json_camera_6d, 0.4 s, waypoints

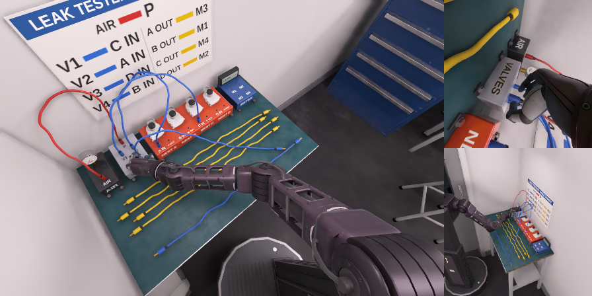R -288 31 715, -39 -54 75, -92 30 -26, 14, tips 16 21 91, 14 59 91, 5 36 62, -9 34 58, -18 32 49. Base. Camera 1525, 4 -45 -89
{"arm": {"position": [-0.288, 0.031, 0.715], "rotation": [0.085, 0.788, 0.610, -0.917, 0.302, -0.261], "gripper": 0.014, "thumb": [0.016, 0.021, 0.091], "index": [0.014, 0.059, 0.091], "middle": [0.005, 0.036, 0.062], "ring": [-0.009, 0.034, 0.058], "little": [-0.018, 0.032, 0.049]}, "base": [0.000, 0.000, 0.000]}

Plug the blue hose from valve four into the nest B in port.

{"arm": {"position": [-0.227, 0.055, 0.662], "rotation": [0.036, 0.819, 0.572, -0.978, 0.147, -0.148], "gripper": 0.011, "thumb": [0.015, 0.023, 0.091], "index": [0.014, 0.056, 0.091], "middle": [0.005, 0.037, 0.063], "ring": [-0.009, 0.034, 0.056], "little": [-0.018, 0.033, 0.050]}, "base": [0.000, 0.000, 0.000]}
